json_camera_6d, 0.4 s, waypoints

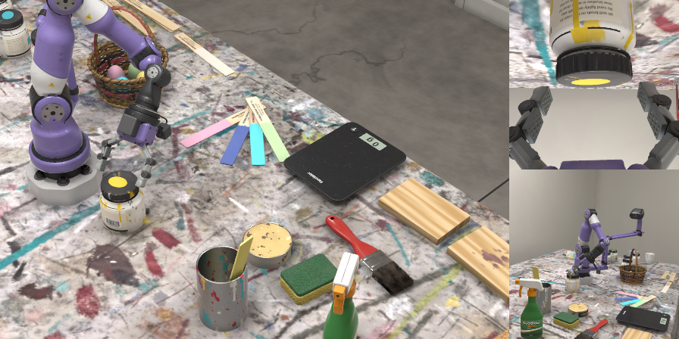R -256 17 1602, -35 94 2, 87 33 -37, 82. Camera 1173, 0 -75 -66
{"arm": {"position": [-0.256, 0.017, 1.602], "rotation": [0.355, 0.118, 0.928, 0.866, 0.333, -0.373], "gripper": 0.082}}

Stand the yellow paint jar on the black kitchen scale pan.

{"arm": {"position": [-0.257, 0.029, 1.609], "rotation": [0.356, 0.111, 0.928, 0.867, 0.332, -0.372], "gripper": 0.082}}
